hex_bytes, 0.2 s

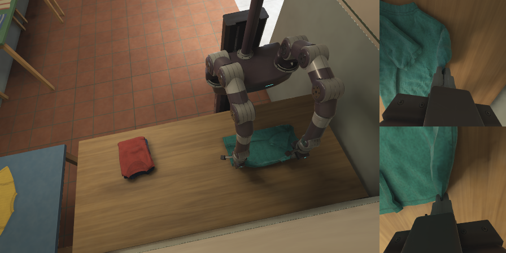R 191 1228 335, 0 100 1, 18 1 -98, 4. L 513 1170 360, 0 100 -1, 19 -1 -98, 6. Base. Camera 2073, -7 90 44, 100 7 0

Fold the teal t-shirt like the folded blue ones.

7FE7B87EF800800800FF77FA72F7E5800800800EC1800800800
